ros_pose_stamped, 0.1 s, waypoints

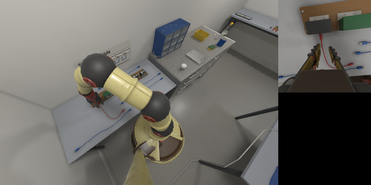R 501 294 894, 1 0 -100, -1 -100 0, 32. Base. Camera 31 161 1727, 39 -26 -88, -55 -84 1
pose: {position: {x: 0.5011, y: 0.2943, z: 0.8944}, orientation: {x: -1.000, y: 0.005, z: -0.005, w: 0.001}}
gripper: {position: 0.0320}
base: {forward: 0.0000, left: 0.0000, turn_left: 0.000}

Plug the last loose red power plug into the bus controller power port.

pose: {position: {x: 0.4477, y: 0.2374, z: 0.8893}, orientation: {x: -0.977, y: 0.213, z: -0.001, w: 0.003}}
base: {forward: 0.0001, left: -0.0008, turn_left: 0.000}
